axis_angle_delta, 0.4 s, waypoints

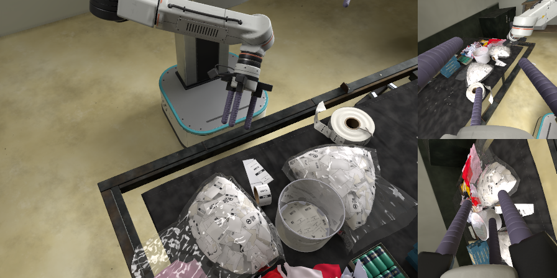R 693 -284 216, 57 -53 -63, -82 -37 -43, 58. L 513 134 401, 66 -73 -20, -75 -67 -2, 116. Camera 1245 -632 1076, -51 25 -82, 44 90 0

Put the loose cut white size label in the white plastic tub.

right position: 4.0 5.0 -5.1; rotation: 0.30 0.21 -0.93 25.0
left position: 0.0 0.0 0.0; rotation: -0.01 -0.77 -0.64 0.1
